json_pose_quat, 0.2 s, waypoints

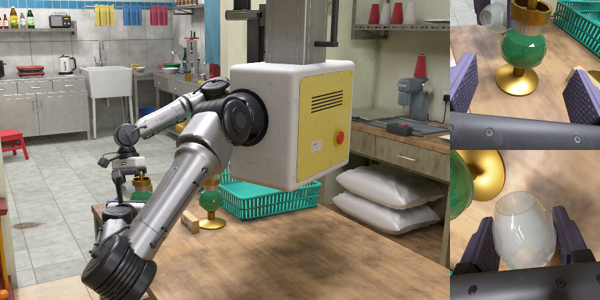R 525 84 898, -24 16 -96, 95 26 -19, 57. L 374 202 923, 58 -81 -7, -81 -59 0, 94. Base. Camera -612 1037 1400, 60 -76 -25, -78 -62 0
{"right": {"position": [0.525, 0.084, 0.898], "rotation": [0.144, -0.608, -0.781, 0.009], "gripper": 0.057}, "left": {"position": [0.374, 0.202, 0.923], "rotation": [0.309, 0.652, -0.335, 0.607], "gripper": 0.094}, "base": [0.000, 0.000, 0.000]}

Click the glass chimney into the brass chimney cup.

{"right": {"position": [0.527, 0.086, 0.920], "rotation": [0.192, -0.615, -0.763, -0.047], "gripper": 0.047}}
